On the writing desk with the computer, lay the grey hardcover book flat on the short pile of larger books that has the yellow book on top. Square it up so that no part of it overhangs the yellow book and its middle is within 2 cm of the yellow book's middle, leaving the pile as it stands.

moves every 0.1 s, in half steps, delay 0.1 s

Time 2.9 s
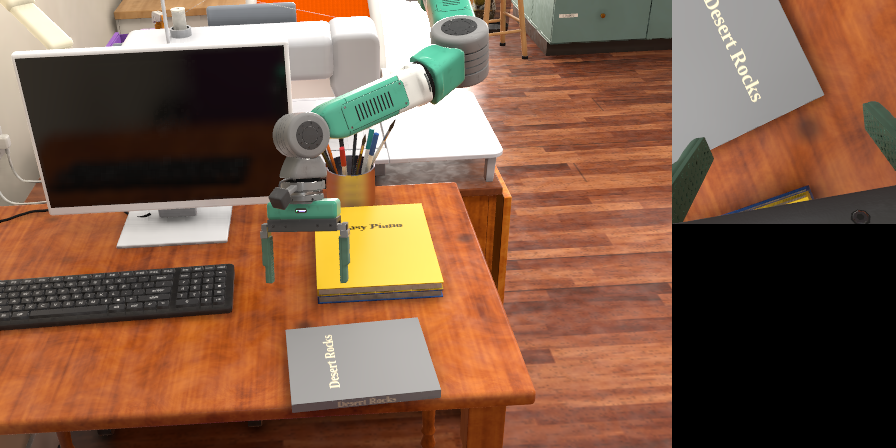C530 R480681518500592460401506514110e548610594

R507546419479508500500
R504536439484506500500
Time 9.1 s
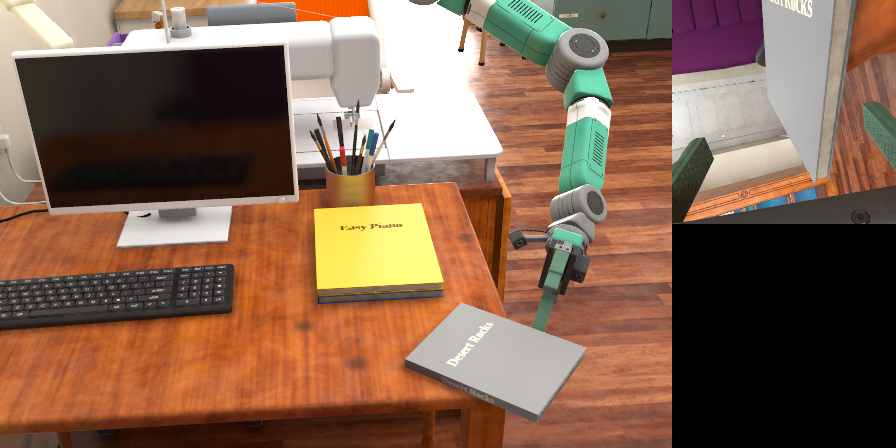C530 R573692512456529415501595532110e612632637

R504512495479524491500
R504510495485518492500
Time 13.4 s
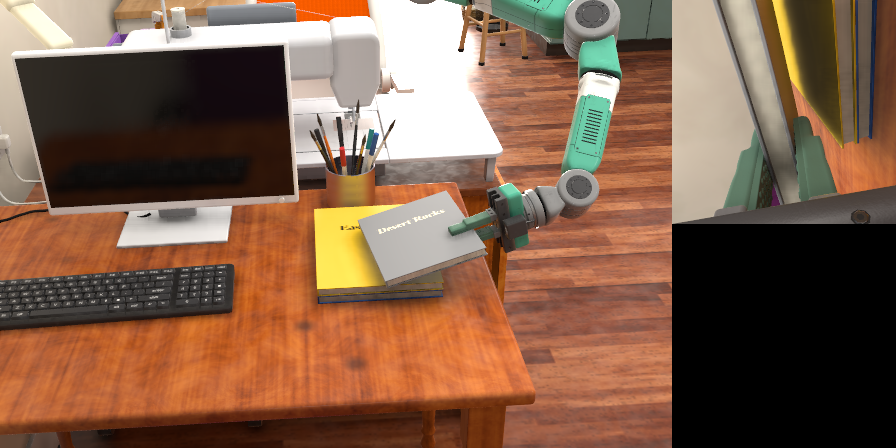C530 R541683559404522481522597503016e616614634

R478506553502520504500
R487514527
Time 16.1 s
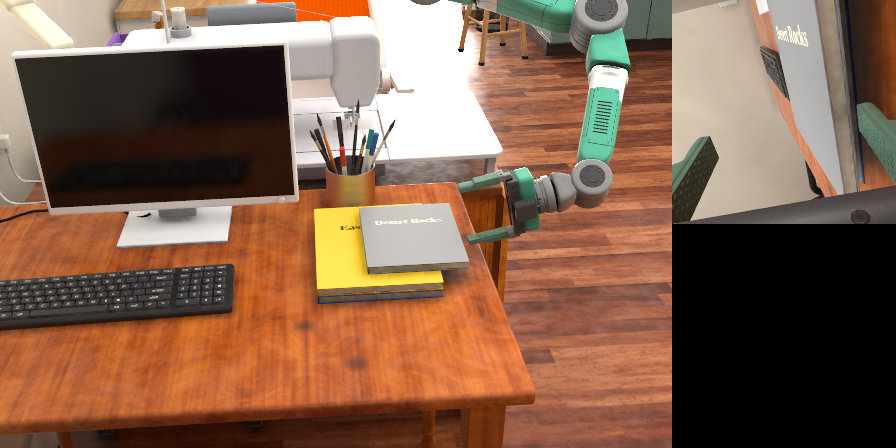C530 R550681577402521494521598501102e623613645

R453494505e496502493
R443498499
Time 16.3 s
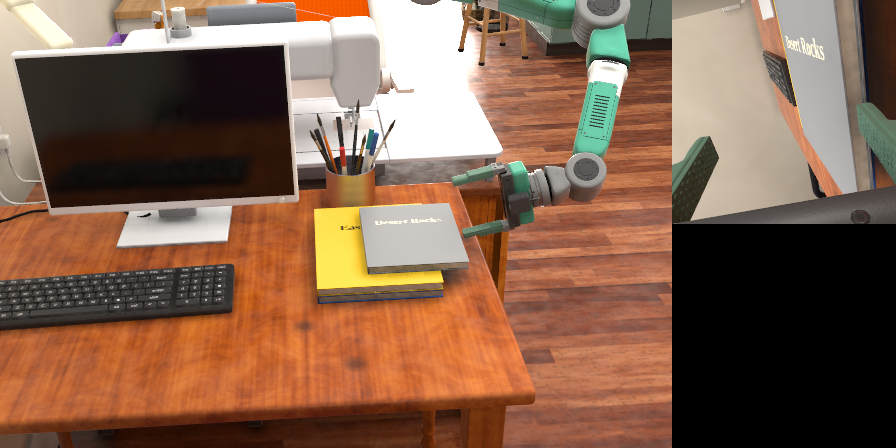C530 R547680579402521495521598501102e623612645

R435500497
R439500496
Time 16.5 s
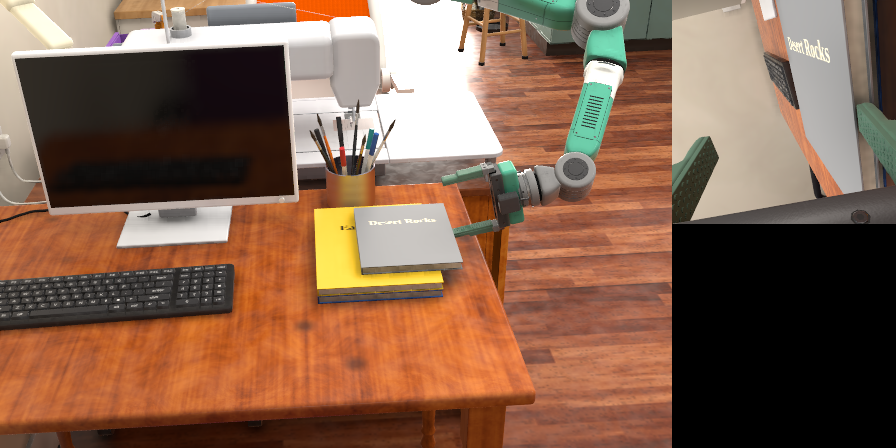C530 R541680579402521496521598501102e623613644

R449500498
R461500498
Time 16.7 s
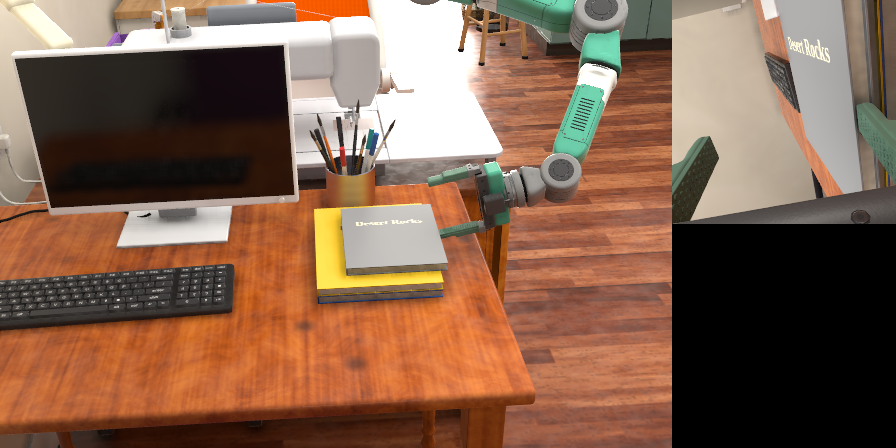C530 R535680578402521496521598501102e621614643

R470498498
R481498499
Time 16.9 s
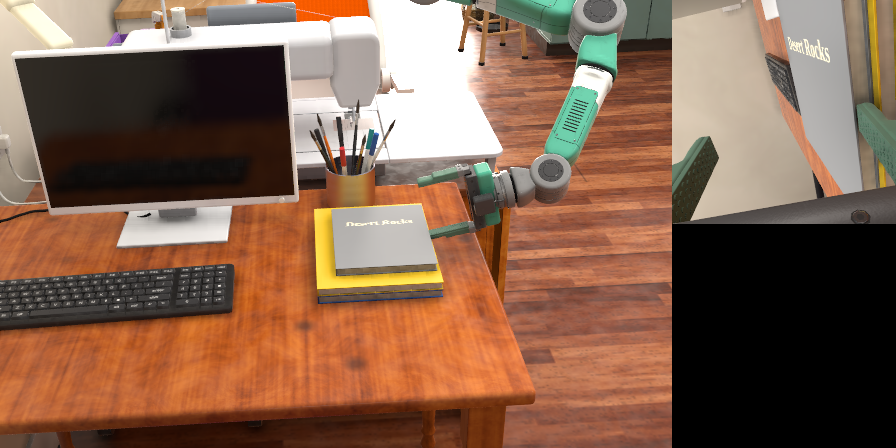C530 R531680578402521496521598501102e621614641

hold
R498500501
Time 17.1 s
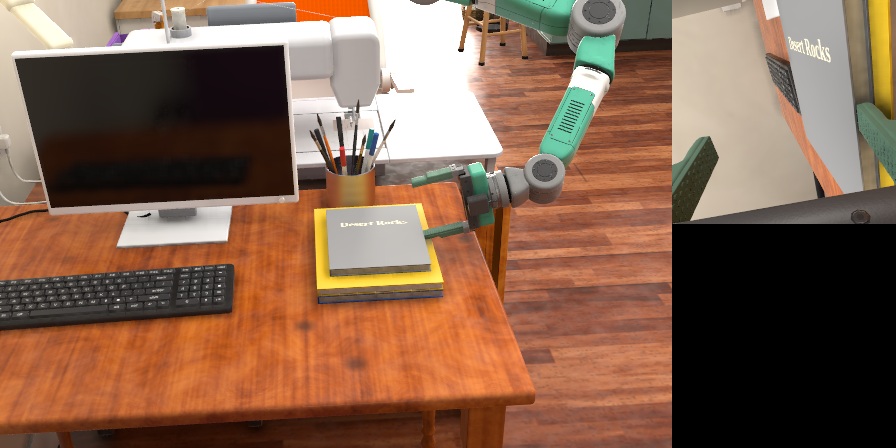C530 R529679578402521496521598501102e620615641

hold
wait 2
R516492500
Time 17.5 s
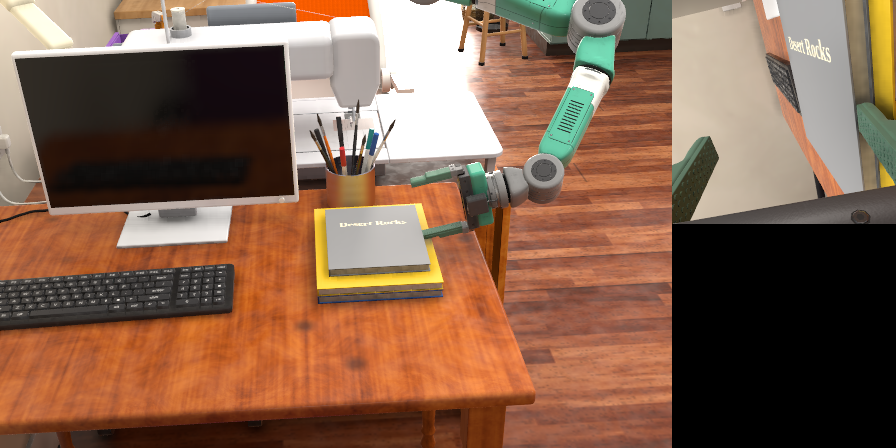C530 R529679578402521496521598501102e620615641

R537482501
R555460500
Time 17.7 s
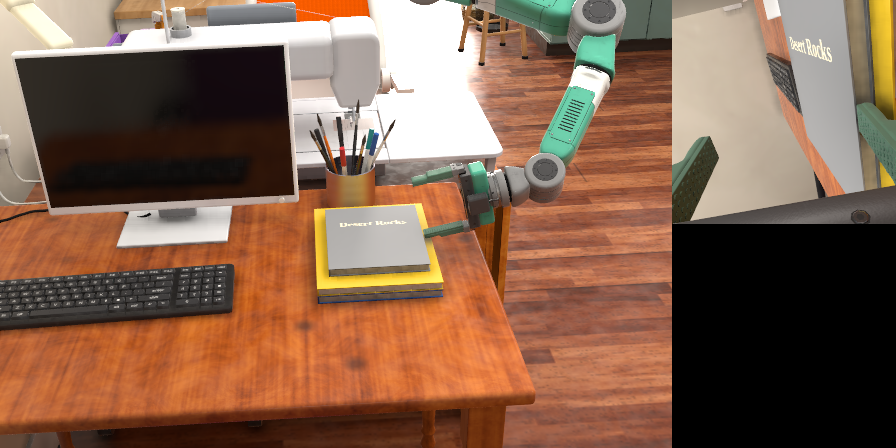C530 R530679578402521496521598501102e620614641

R562442501e523448526
R560432502e521438523
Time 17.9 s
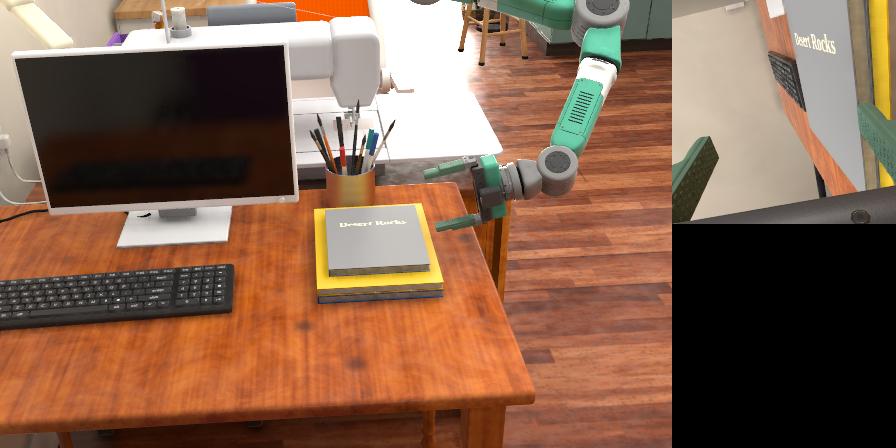C530 R536674578402521495521598501102e622612643

R557434501
R544446501
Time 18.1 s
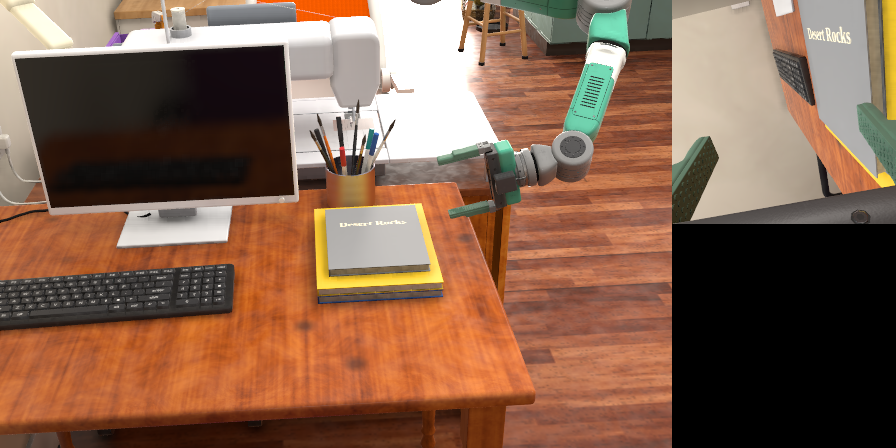C530 R542667579402521495521598501102e625605646

R529462503
R514480501
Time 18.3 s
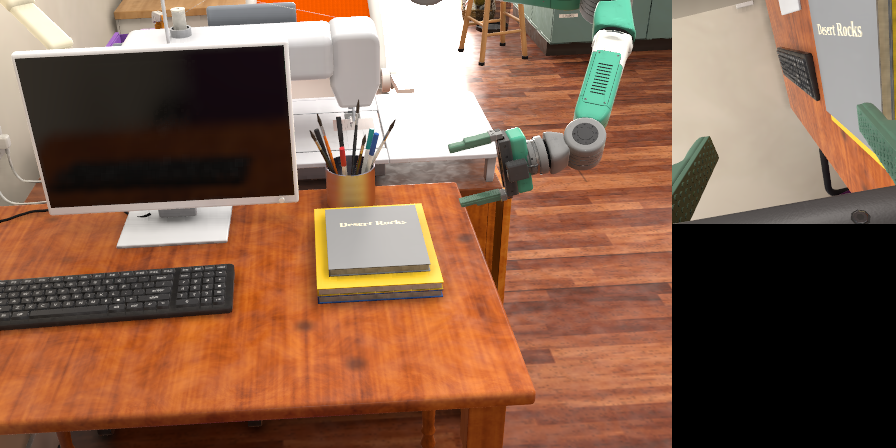C530 R546662579402521495521598501102e626600648

hold
hold
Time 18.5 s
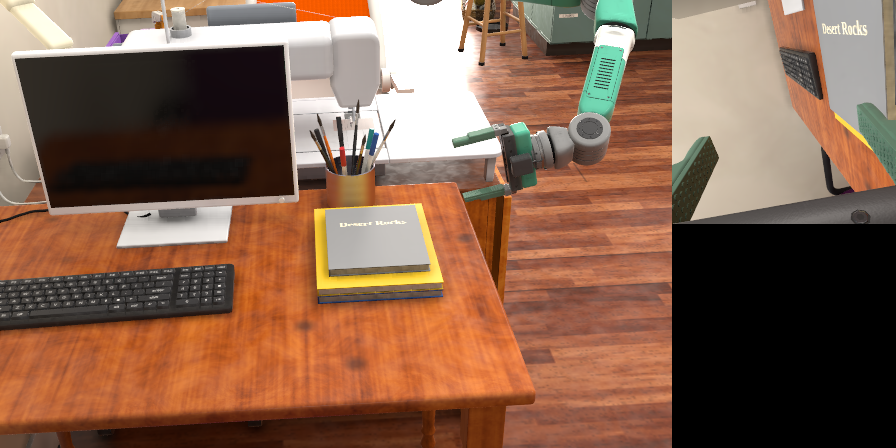C530 R547661579402521495521598501102e627599649

hold
hold
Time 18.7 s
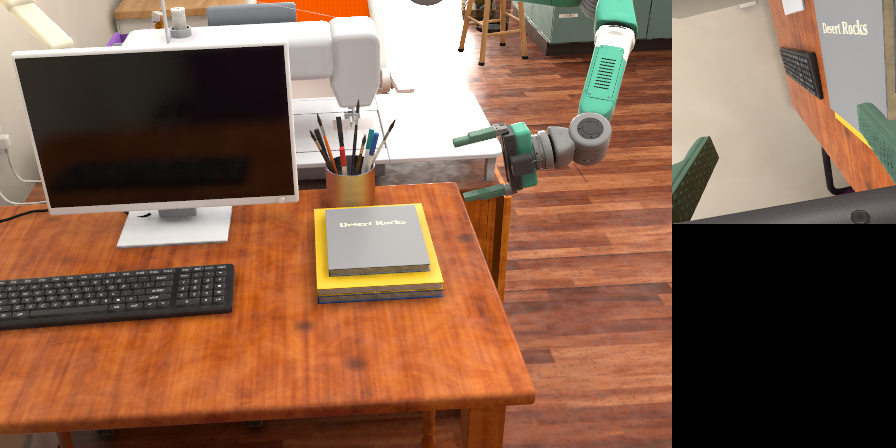C530 R547661579402521495521598501102e627599649

hold
hold
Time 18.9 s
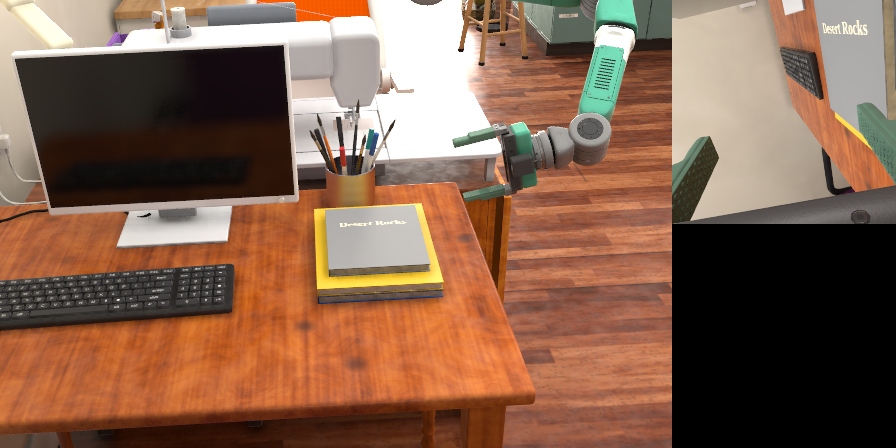C530 R547661579402521496521598501102e626599649

hold
hold
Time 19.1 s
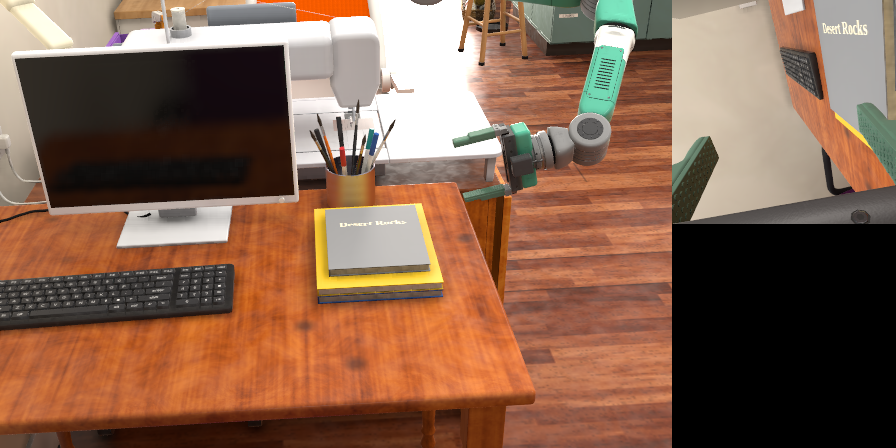C530 R547661579402521496521598501102e626599649

hold
hold
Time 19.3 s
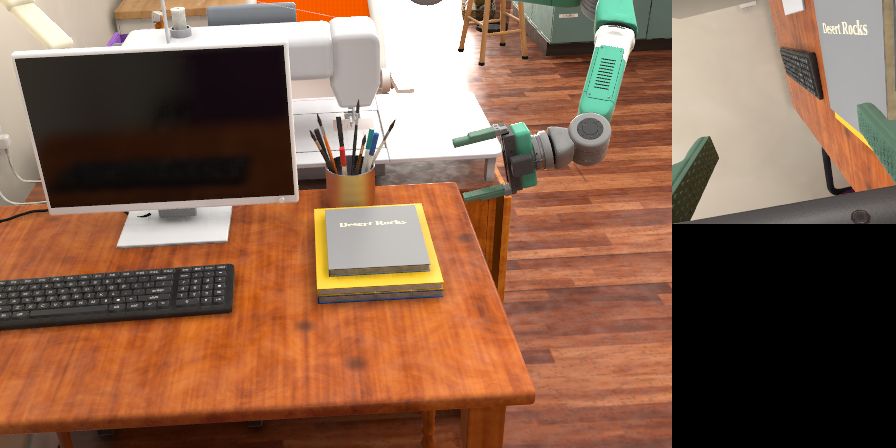C530 R547661579402521496521598501102e626599649

done
